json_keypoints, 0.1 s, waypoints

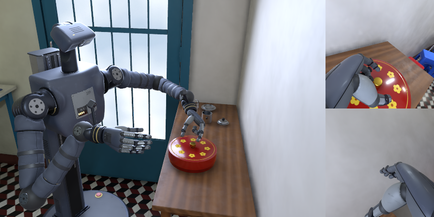R 535 -114 300, 66 74 -12, 74 -62 25, 96, tips 15 -12 123, 21 106 124, 4 106 125, -13 107 122, -28 104 102. L 537 237 117, 3 -76 -65, -100 -5 1, 42, tips 15 -8 125, 15 -86 126, 7 -44 68, -10 -42 60, -21 -38 56. Camera 1035 -767 786, -49 76 -43, 83 55 1
{"right": {"points": [456.1, -202.6, 314.6, 492.0, -77.6, 285.5, 578.3, -149.4, 314.8], "thumb": [14.9, -12.0, 123.1], "index": [21.1, 105.6, 124.2], "middle": [3.9, 106.3, 125.3], "ring": [-12.6, 106.7, 121.6], "little": [-28.2, 104.4, 102.2]}, "left": {"points": [533.2, 328.5, 194.7, 505.5, 235.8, 117.1, 567.7, 238.7, 116.5], "thumb": [14.9, -7.8, 124.9], "index": [14.8, -86.0, 125.8], "middle": [6.8, -44.1, 68.2], "ring": [-9.8, -42.2, 59.9], "little": [-21.1, -38.0, 55.6]}}

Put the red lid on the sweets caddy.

{"right": {"points": [455.9, -202.4, 314.9, 491.5, -77.3, 285.8, 577.9, -148.9, 315.1]}, "left": {"points": [478.2, 328.9, 244.6, 446.9, 236.0, 166.7, 518.1, 239.3, 166.8], "thumb": [15.0, -1.5, 124.5], "index": [14.9, -91.3, 125.6], "middle": [5.8, -44.1, 73.7], "ring": [-9.8, -39.5, 63.9], "little": [-20.6, -38.4, 57.0]}}
